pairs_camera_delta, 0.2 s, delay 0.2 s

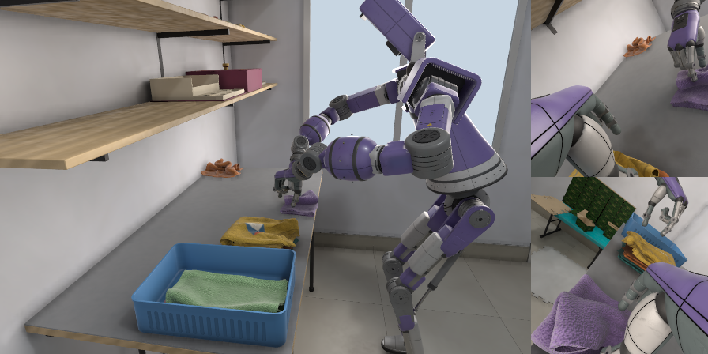R 134 73 1400, -1 99 15, -24 14 -96, 34, tips 15 13 124, 15 81 126, 7 44 74, -10 40 66. L 69 70 1123, -10 88 47, 61 42 -67, 31, tips 15 -15 124, 15 -79 125, 7 -43 74, -10 -40 66. Base. Camera 569, -3 -95 -32

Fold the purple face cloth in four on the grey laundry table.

R: position x=+4 y=-12 z=-1 rotation rx=-1.5 ry=+0.0 rz=+0.3 grip=+10 thumb thumb_x=+0 thumb_y=-9 thumb_z=+0 index index_x=+0 index_y=+9 index_z=+0 middle middle_x=+0 middle_y=+0 middle_z=+0 ring ring_x=+0 ring_y=+0 ring_z=+0 | L: position x=+0 y=+0 z=+0 grip=-1 thumb thumb_x=+0 thumb_y=+0 thumb_z=+0 index index_x=+0 index_y=+0 index_z=+0 middle middle_x=+0 middle_y=+0 middle_z=+0 ring ring_x=+0 ring_y=+0 ring_z=-1
